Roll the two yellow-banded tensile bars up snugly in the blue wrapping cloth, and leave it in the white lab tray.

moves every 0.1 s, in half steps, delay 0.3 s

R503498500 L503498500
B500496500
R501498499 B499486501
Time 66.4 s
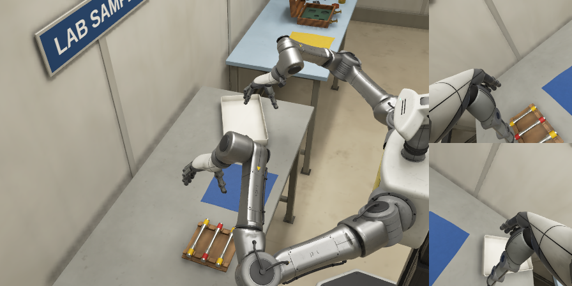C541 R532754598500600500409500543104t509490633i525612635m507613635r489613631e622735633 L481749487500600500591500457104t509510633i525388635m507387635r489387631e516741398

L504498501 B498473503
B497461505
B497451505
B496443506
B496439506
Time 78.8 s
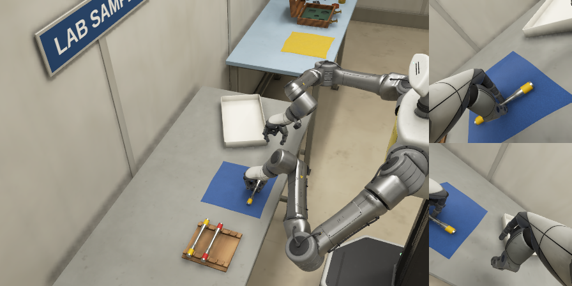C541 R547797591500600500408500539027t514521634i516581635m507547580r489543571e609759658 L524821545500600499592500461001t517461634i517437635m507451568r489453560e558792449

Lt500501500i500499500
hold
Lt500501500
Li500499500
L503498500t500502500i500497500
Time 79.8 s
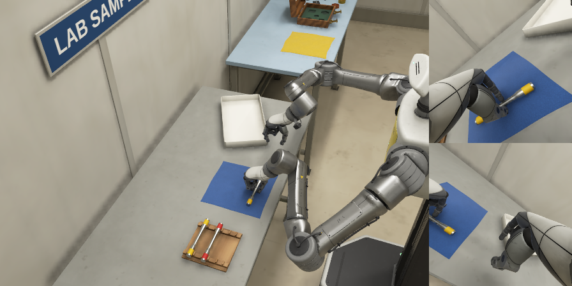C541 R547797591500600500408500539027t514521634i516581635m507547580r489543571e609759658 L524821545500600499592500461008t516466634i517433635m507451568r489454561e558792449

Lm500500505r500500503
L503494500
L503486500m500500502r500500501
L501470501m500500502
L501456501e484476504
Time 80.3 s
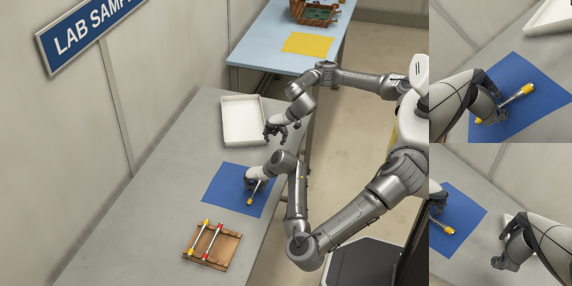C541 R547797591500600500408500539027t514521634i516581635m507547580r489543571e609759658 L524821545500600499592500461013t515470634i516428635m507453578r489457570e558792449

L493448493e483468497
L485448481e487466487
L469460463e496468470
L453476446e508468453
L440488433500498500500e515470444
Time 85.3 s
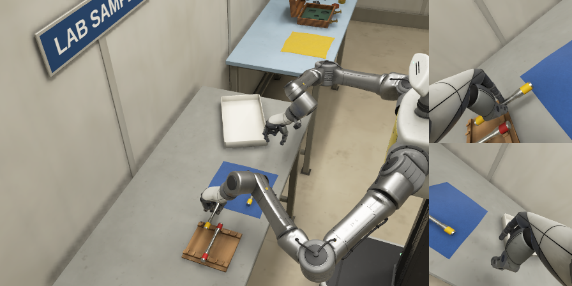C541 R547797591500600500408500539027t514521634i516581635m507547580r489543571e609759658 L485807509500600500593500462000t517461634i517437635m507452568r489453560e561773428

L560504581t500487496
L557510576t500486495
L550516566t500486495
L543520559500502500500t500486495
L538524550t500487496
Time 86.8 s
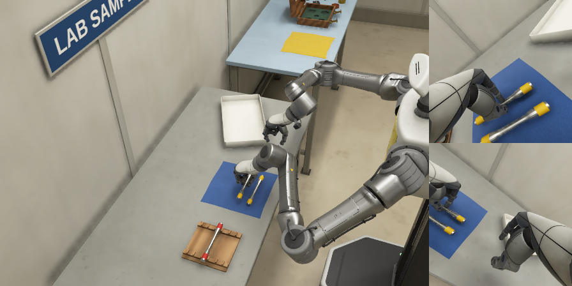C541 R547797591500600500408500539027t514521634i516581635m507547580r489543571e609759658 L515817549500600500592500461000t517461634i517437635m507452568r489453560e554790454

L501516499t500486495
L503516500t499487496
L503508500t499487496
Lt499486496
Lt499486495
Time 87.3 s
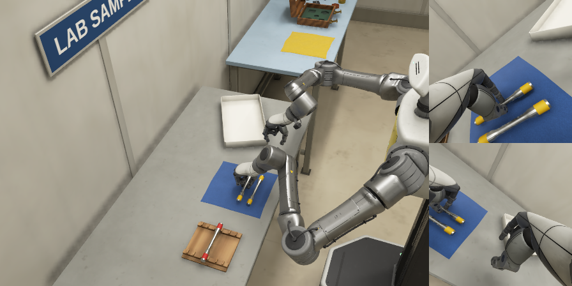C541 R547797591500600500408500539027t514521634i516581635m507547580r489543571e609759658 L514820549500600500592500462000t517461634i517437635m507452568r489453560e555791454

Lt499486495
L503498500t500490497i502509497
Lt500497499i501503499
Lt500501500i499500500
Li499500500
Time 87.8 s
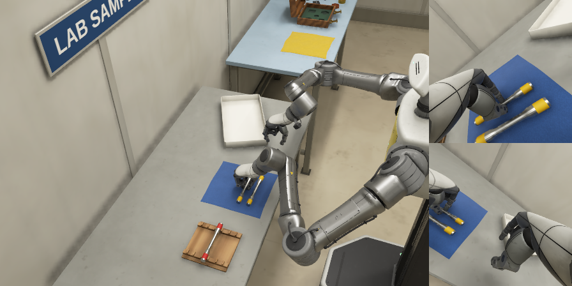C541 R547797591500600500408500539027t514521634i516581635m507547580r489543571e609759658 L514821549500600500592500461000t517461634i517437635m507452568r489453560e556792454

Lt500501500i500499500
hold
Lt500503500i500497500
Lt499507500i499494500m500500502r500501503
Lt499506500m500500505r500501506
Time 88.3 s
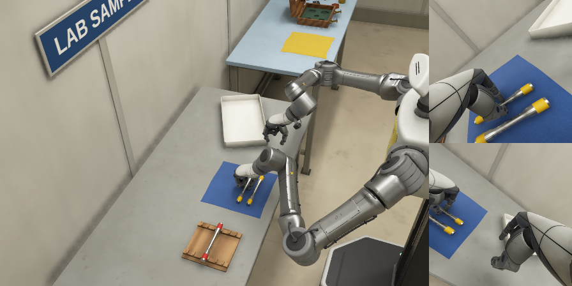C541 R547797591500600500408500539027t514521634i516581635m507547580r489543571e609759658 L514821549500600500592500461003t516463634i517436635m507452568r489453560e556792454

Lt499503500i499497500m500503506r500501506
Lm499501507r500501506
L503492500m499499505r500502504
R501498499 L501484499m499499505r500502504
R501500496 L503472494m500500502e490480498
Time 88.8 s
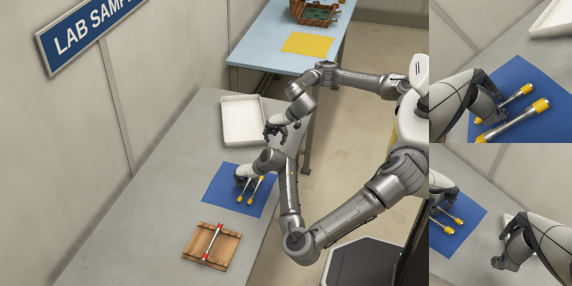C541 R547797591500600500408500539027t514521634i516581635m507547580r489543571e609759658 L514821549500600500592500461012t515469634i516429635m507453572r489454566e556792454

R500506489 L506462486m500500502
R495514472e482502479 L509464463m500500502
R488524453501500501500e469490468 L512472438
R484534435e458496449 L515484415
R483540425e458516440 L518496404500500500500
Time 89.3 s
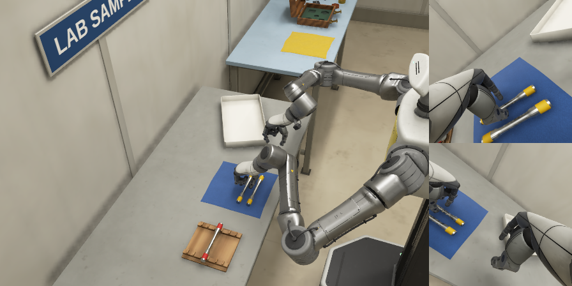C541 R547798590500600500408500539027t514521634i516581635m507547580r489543571e609760657 L515816547500600500592500461011t515469634i516429635m507453578r489457571e555788452

R483542430500500503500e465528439 L518502410
R485542442e472514452 L515508424500500500500
R492542463e481498469 L511514451
R496538482e490502481 L507520473
R500528494 L504518490
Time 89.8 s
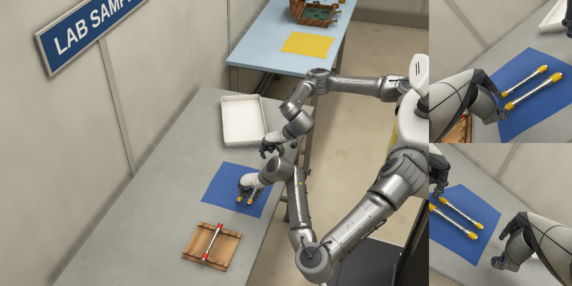C541 R542808573500600501408499539027t514521634i516581635m507547580r489543571e599761644 L518813525499600501592501461011t515469634i516429635m507453580r489457571e564782431

R503518500 L503512500
R503508500
L503500500
hold
hold
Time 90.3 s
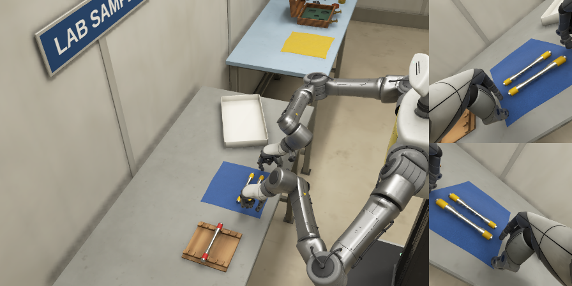C541 R540817567499600501408499539027t514521634i516581635m507547580r489543571e596762639 L520817518499600501592501461011t515469634i516429635m507453580r489457571e569782424

R503500503 L504500501t500502500i500499500
R503504503500498500500 L504504501t499505500i500495500
R501506501 L503506500t499508500i500492500
R501508501 L501506501500500503500t499508499i500492500
R503508500 L501506501
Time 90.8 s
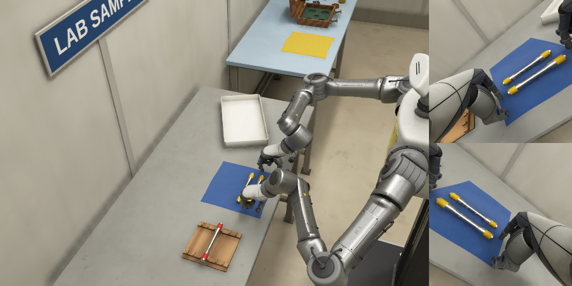C541 R540818567499600501408499539027t514521634i516581635m507547580r489543571e596763639 L520818518499600500592501461013t515470634i516429635m507453580r489457571e570782423

R503508500 L504508501t500503500
R504508501 L504508501
R504506501 L503506500
R501506501 L501504501
R501504501 L501504501
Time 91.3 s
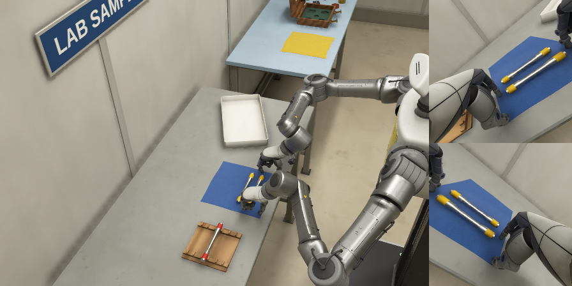C541 R540820567499600501408499538027t514521634i516581635m507547580r489543571e596764638 L520821518498600500592502461026t514479634i516420635m507453580r489457571e571784423

hold
hold
R499502501t501504500i500497500 Lt501496500i500503500
R497500503t501505500i500495500 L499500501t501494500i500505500
R497500503 L496500504
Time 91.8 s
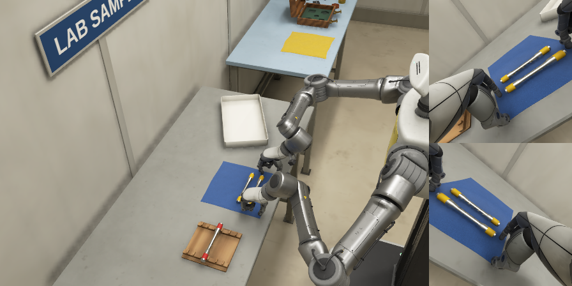C541 R540822567499600501408499538027t514521634i516581635m507547580r489543571e596765638 L520822518498600500592502461026t514479634i516420635m507453580r489457571e571785424

R496500504t501505500i500495500 L496500504t501495500i500504500
R496500504t501504500i500495500 L497500503t501495500i500504500
Rt501504500 L497500503i500504500
R500500503t501504500i500495500 Lt501495500i500505500
Rt501505500i500495500 Lt501495500i500505500
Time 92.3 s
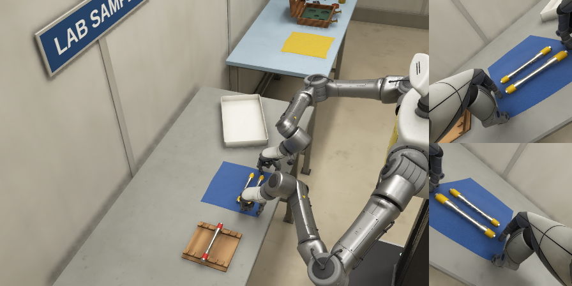C541 R539821567499600501407499538019t514526634i517575635m507547580r489543571e596764638 L519822518499600500592501461019t514475634i517425635m507453580r489457571e570785424

Ri500495500 Lt501495500i500505500
Rt501504500i500495500 Lt501495500i500505500
Rt501504500i500495500 Lt501494500i500505500
Rt501505500i501495500 Lt501494500i500505500
Rt501505500i501495500 Lt501494500i500505500
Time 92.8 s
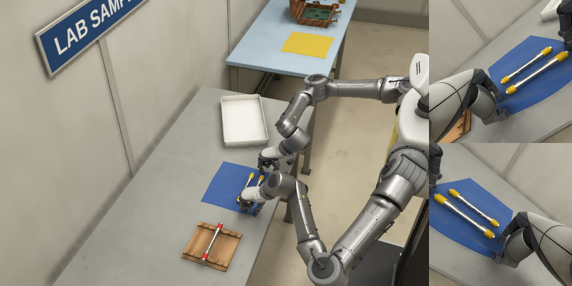C541 R538821568499600501407499538010t515531634i517568636m507547580r489543571e596764639 L518821519498600500592502461011t515470635i517432636m507453580r489457571e570785425

Rt501504500i501495500 Lt501494500i501505500
Rt501504500i500495500 Lt501494500i501506500
Rt501504500i500495500 Lt501493500i501506500
Rt500504500i500494499 Lt501493499i500506499
Rt501504500i501494499 Lt501493499i500506498
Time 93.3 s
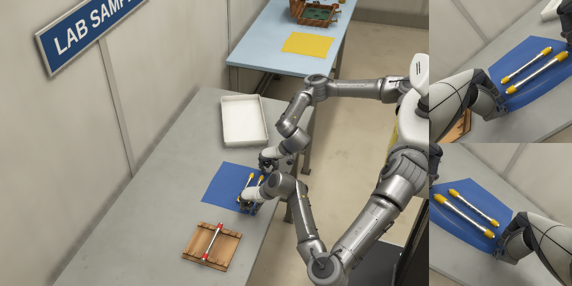C541 R538821568499600501408499538000t516538634i518561636m507547580r489543571e596764639 L518821519498600500592502461000t516463635i517439636m507453580r489457571e570785425

Rt501504500i501495499 Lt501492499i501506498
Rt501505500i501496499 Lt501494499
Rt501506500 Lt502480493i503518493m500500498r500500499
Rt501507500 Lt505464482i507534482m500500496r500500497
Rt501512496i501491497 Lt507453471i510545470
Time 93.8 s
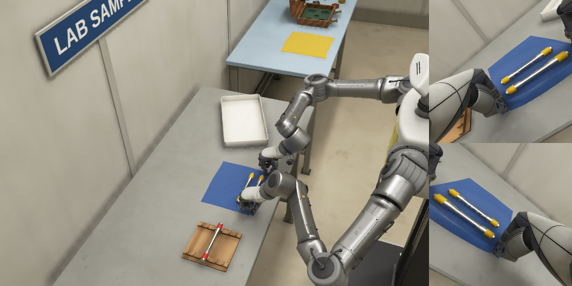C541 R539821568499600501408499538000t517541635i518555636m507547580r489543571e596764639 L518821519498600501592502461000t517458636i518443636m507453580r489457571e570785424

R503498500t504529487i505474487m500500497r500500497 L503498500500498500500t507453472m500500497r500500497
R506496500499500499500t506543475i509459474 L504494499499498499500t507454472m500500497r500500497
R509492497t507547471i510456469m500500496r500500497 L507492499t507454472m500500497r500500497
R514492497t507546472m500500497r500500497 L513490496t507454472m500500497r500500497
R518492496t507546472m500500497r500500497 L518492493t507454472m500500497r500499497
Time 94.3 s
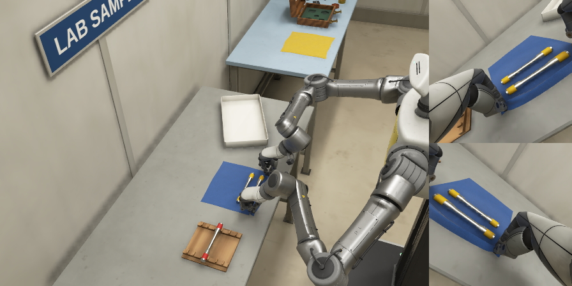C541 R539821568499600501408499538000t517544635i518554635m507547579r489543570e596764639 L518821519499600500593501462000t517457635i518444636m507453576r489457568e570785425

R520494495t506545472m500500497r500500497 L518494493t507454472m500500497r500499497
R517496495t506545472m500500497r500501497 L518498493t507454472m500500497r500499497
R513498496t506545472m500500497r500501497 L514498495t507454472m500499497r500499498
R510500499t506544473i510455469m500500497r500501497 L509498497t507454472
Rt506544473m500500497r500501497 L506498500t507454472m500499498r500498499
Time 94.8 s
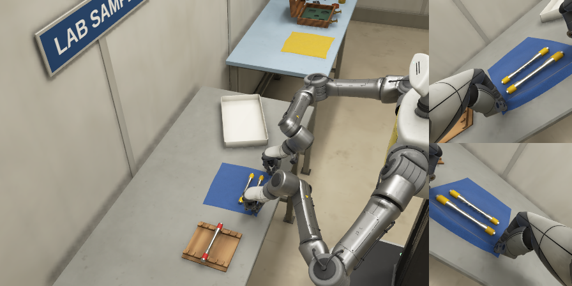C541 R542820566500600500407500538000t518546635i518555636m507547573r489544565e596764639 L522820517499600500593501462000t517457635i518443636m507453571r489456563e571784423

R504498501t506544473m500501497 Lt507454472m500499499
R503498500t506544473r500501499 Lt507454472
Rt506544473r500501499 Lt507454472
Rt506544473 Lt507454472
Rt506544473 Lt507454472
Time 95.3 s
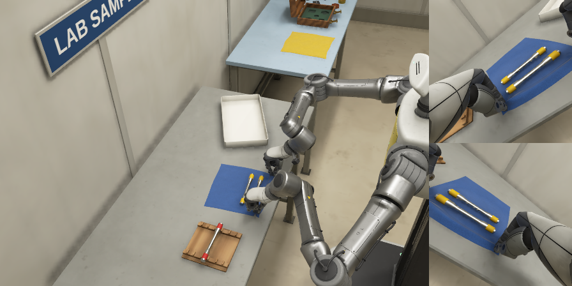C541 R544820566500600500407500538000t518546634i518555636m507548569r489545561e596764639 L523820516499600500593501462000t517457635i518443636m507452568r489453560e572784422

Rt506544473 Lt507454472
Rt506544473 Lt507454472
Rt506544473 Lt507454472
Rt506544473 Lt507454472
Rt506544473 Lt507454472
Rt506544473 Lt507454472
Rt506544473 Lt507454472
Rt506544473 Lt507454472
Rt506544473 Lt507454472
Rt506544473 Lt507454472
Rt506544473 Lt507454472
Rt506544473 Lt507454472
Rt506544473 Lt507454472
Rt506544473 Lt507454472
Rt506544473 Lt507454472
Rt506544473 Lt507454472
Rt506544473 Lt507454472
Rt506544473 Lt507454472
Rt506544473 Lt507454472
Rt506544473 Lt507454472
Rt506544473i510455469 Lt507454472
Rt506544473 Lt507454472
Rt506544473 Lt507454472
Rt506544473 Lt507454472
Rt506544473 Lt507454472
Rt506544473 Lt507454472
Rt506544473 Lt507454472
Rt506544473 Lt507454472
Rt506544473 Lt507454472
Rt506544473 Lt507454472
Rt506544473 Lt507454472
Rt506544473 Lt507454472
Rt506544473 Lt507454472
Rt506544473 Lt507454472
Rt506544473 Lt507454472
Rt506544473 Lt507454472
Rt506544473 Lt507454472
Rt506544473 Lt507454472
Rt506544473 Lt507454472
Rt506544473 Lt507454472
Rt506544473 Lt507454472
Rt506544473 Lt507454472
Rt506544473 Lt507454472
Rt506544473 Lt507454472
Rt506544473 Lt507454472
Rt506544473 Lt507454472
Rt506544473 Lt507454472
Rt506544473 Lt507454472
Rt506544473 Lt507454472
Rt506544473 Lt507454472
Rt506544473 Lt507454472
Rt506544473 Lt507454472
Rt506544473 Lt507454472
Rt506544473i510455469 Lt507454472
Rt506544473 Lt507454472
Rt506544473 Lt507454472
Rt506544473 Lt507454472
Rt506544473 Lt507454472
Rt506544473 Lt507454472
Rt506544473 Lt507454472
Rt506544473 Lt507454472
Rt506544473 Lt507454472
Rt506544473 Lt507454472
Rt506544473 Lt507454472
Rt506544473 Lt507454472
Rt506544473 Lt507454472
Rt506544473 Lt507454472
Rt506544473 Lt507454472
Rt506544473 Lt507454472
Rt506544473 Lt507454472
Rt506544473 Lt507454472
Rt506544473 Lt507454472
Rt506544473 Lt507454472
Rt506544473 Lt507454472
Rt506544473 Lt507454472
Rt506544473 Lt507454472
Rt506544473 Lt507454472
Rt506544473 Lt507454472
Rt506544473 Lt507454472
Rt506544473 Lt507454472
Rt506544473 Lt507454472
Rt506544473 Lt507454472
Rt506544473 Lt507454472
Rt506544473 Lt507454472
Rt506544473i510455469 Lt507454472
Rt506544473 Lt507454472
Rt506544473 Lt507454472
Rt506544473 Lt507454472
Rt506544473 Lt507454472
Rt506544473 Lt507454472
Rt506544473 Lt507454472
Rt506544473 Lt507454472
Rt506544473 Lt507454472
Rt506544473 Lt507454472
Rt506544473 Lt507454472
Rt506544473 Lt507454472
Rt506544473 Lt507454472
Rt506544473 Lt507454472
Rt506544473 Lt507454472
Rt506544473 Lt507454472
Rt506544473 Lt507454472
Rt506544473 Lt507454472
Rt506544473 Lt507454472
Rt506544473 Lt507454472
Rt506544473 Lt507454472
Rt506544473 Lt507454472
Rt506544473 Lt507454472
Rt506544473 Lt507454472
Rt506544473 Lt507454472
Rt506544473 Lt507454472
Rt506544473 Lt507454472
Rt506544473 Lt507454472
Rt506544473 Lt507454472
Rt506544473 Lt507454472
Rt506544473 Lt507454472i510545470
Rt506544473 Lt507454472
Rt506544473i510455469 Lt507454472
Rt506544473 Lt507454472
Rt506544473 Lt507454472
Rt506544473 Lt507454472
Rt506544473 Lt507454472
Rt506544473 Lt507454472
Rt506544473 Lt507454472
Rt506544473 Lt507454472
Rt506544473 Lt507454472
Rt506544473 Lt507454472
Rt506544473 Lt507454472
Rt506544473 Lt507454472
Rt506544473 Lt507454472
Rt506544473 Lt507454472
Rt506544473 Lt507454472
Rt506544473 Lt507454472
Rt506544473 Lt507454472
Rt506544473 Lt507454472
Rt506544473 Lt507454472
Rt506544473 Lt507454472
Rt506544473 Lt507454472
Rt506544473 Lt507454472
Rt506544473 Lt507454472
Rt506544473 Lt507454472
Rt506544473 Lt507454472
Rt506544473 Lt507454472
Rt506544473 Lt507454472
Rt506544473 Lt507454472
Rt506544473 Lt507454472
Rt506544473 Lt507454472
Rt506544473 Lt507454472
Rt506544473 Lt507454472
Rt506544473i510455469 Lt507454472
Rt506544473 Lt507454472
Rt506544473 Lt507454472
R503496500t506542474i510457471 Lt507454472
R503494500t502524488i505474486m500499503r500499503 Lt507454472
R501490501t498492499i500506499m500498508r500497507 Lt507454472
R499488504t496477500i498521500m500500509r500496508e500502500 Lt507454472
R496488504t496477500i498526501m500500507r500498507 Lt507454472
R491492506m500501504r500500505 Lt507454472
R489494506r500501503 Lt507454472
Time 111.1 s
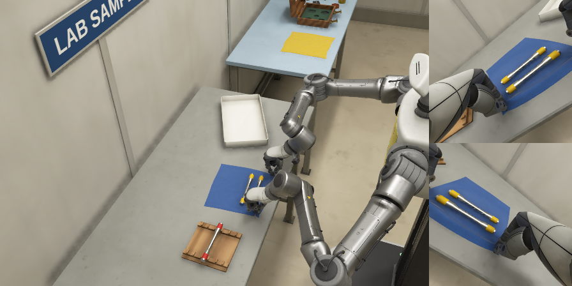C541 R543819566500600500407500538000t517544634i518555635m507547572r489545563e596763639 L523820516499600500593501462000t517457635i518443636m507451568r489453560e572784422

R487498507m500500502 Lt507454472
R487500507501500501500 Lt507454472
R487500507 Lt507454472
R490498504500500503500 Lt507454472
R493498504 Lt507454472
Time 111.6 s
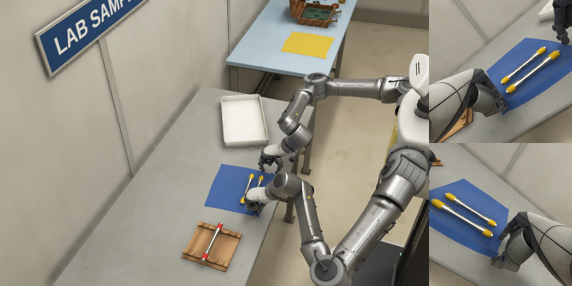C541 R540818567500600500407500538027t514521634i516581636m507547579r489543571e596763639 L523820516499600500593501462000t517457635i518443636m507451568r489453560e572784422

R497498503 Lt507454472
Lt507454472
Lt507454472
Lt507454472
Lt507454472
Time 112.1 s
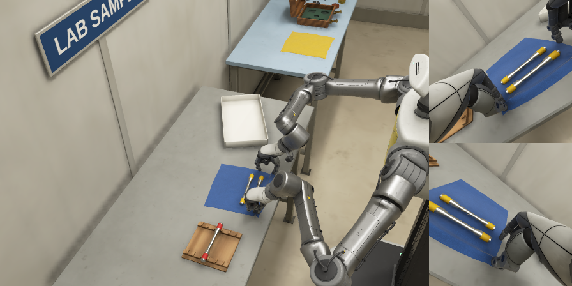C541 R537818568499600501408499538027t514521634i516581636m507547580r489543571e596762639 L523820516499600500593501462000t517457635i518443636m507451568r489453560e572784422

R501500501 Lt507454472
R501508501 Lt507454472
R503514500 Lt507454472
R503514500 Lt507454472
R504510501 Lt507454472
R504508501 Lt507454472
Lt507454472
R503502500 Lt507454472
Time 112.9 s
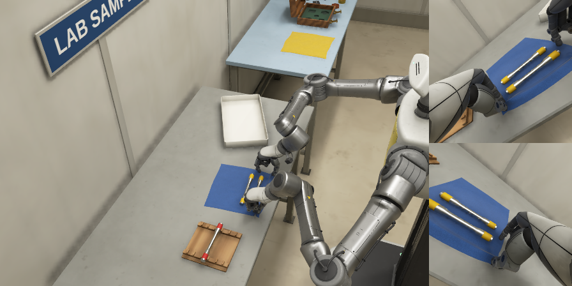C541 R537821568499600501408498538027t514521634i516581636m507547580r489543571e596764639 L523820516499600500593501462000t517457635i518443636m507451568r489453560e572784422

Lt507454472
Lt507454472
Lt507454472
Rt501503500i500496500 Lt507454472
R500502503t501506500i500494500 Lt507454472
R497502503i500494500 Lt507454472
R497502503i500493500 Lt507454472
R497502503t501505500i500493500 Lt507454472
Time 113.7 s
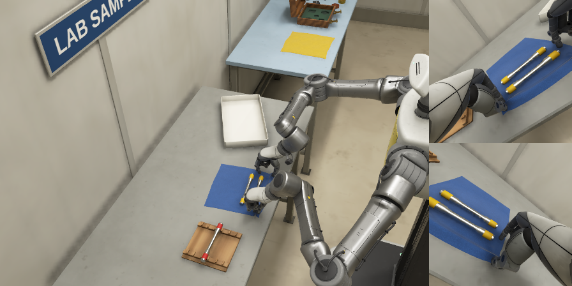C541 R537822568499600501407499538026t514521634i516580636m507547580r489543571e596764639 L523820516499600500593501462000t517457635i518443636m507451568r489453560e572784422

R497504503i500493500 Lt507454472
R499504504t501505500i500492499 Lt507454472
Rt501505500i501492499 Lt507454472
Rt501505500i501492500 Lt507454472
Rt501506500 Lt507454472
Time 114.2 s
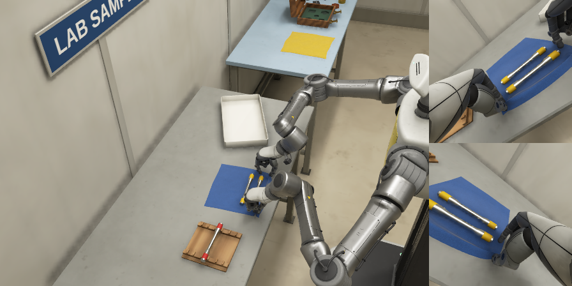C541 R536821568499600501408499538016t515527634i516571636m507547580r489543571e596764638 L523820516499600500593501462000t517457635i518443636m507451568r489453560e572784422

Rt501506500i500495500 Lt507454472
R501504501t501506500i501493500 Lt507454472
Rt501506500i501493499 Lt507454472
Rt501507500i501494499 Lt507454472
Rt501507500i500495499 Lt507454472
